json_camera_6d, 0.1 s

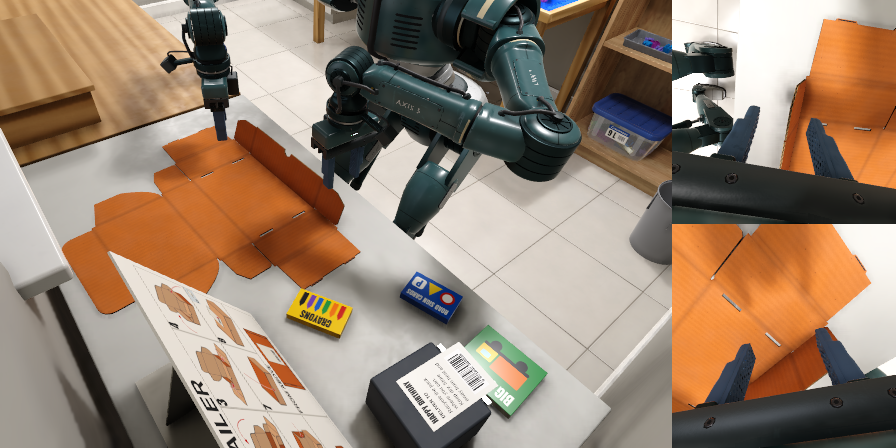R -245 -212 981, -5 70 71, -19 -71 68, 64. L 10 -91 858, -6 70 71, -81 39 -44, 50. Base. Camera 653, 5 -69 -72
{"right": {"position": [-0.245, -0.212, 0.981], "rotation": [-0.981, 0.101, -0.166, -0.188, -0.707, 0.682], "gripper": 0.064}, "left": {"position": [0.010, -0.091, 0.858], "rotation": [0.589, 0.601, -0.540, -0.806, 0.391, -0.445], "gripper": 0.050}, "base": [0.000, 0.000, 0.000]}

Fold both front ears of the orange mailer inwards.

{"right": {"position": [-0.234, -0.235, 0.996], "rotation": [-0.982, -0.160, 0.101, 0.185, -0.699, 0.691], "gripper": 0.051}, "left": {"position": [0.011, -0.090, 0.858], "rotation": [0.587, 0.601, -0.542, -0.808, 0.394, -0.438], "gripper": 0.050}, "base": [0.000, 0.000, 0.000]}
